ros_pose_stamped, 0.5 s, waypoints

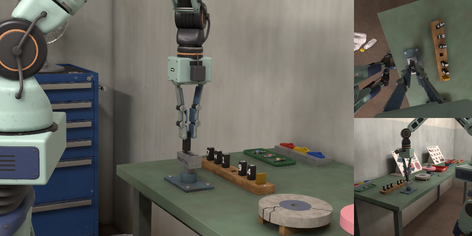R 377 344 988, 0 -1 -100, 91 42 0, 15. Base. Camera 257 -1061 1287, 6 98 -19, 100 -6 3
pose: {position: {x: 0.3773, y: 0.3442, z: 0.9882}, orientation: {x: 0.537, y: 0.844, z: -0.002, w: 0.003}}
gripper: {position: 0.0150}
base: {forward: 0.0000, left: 0.0000, turn_left: 0.000}

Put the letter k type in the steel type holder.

pose: {position: {x: 0.3761, y: 0.3464, z: 0.9754}, orientation: {x: 0.537, y: 0.844, z: -0.002, w: 0.003}}
gripper: {position: 0.0003}
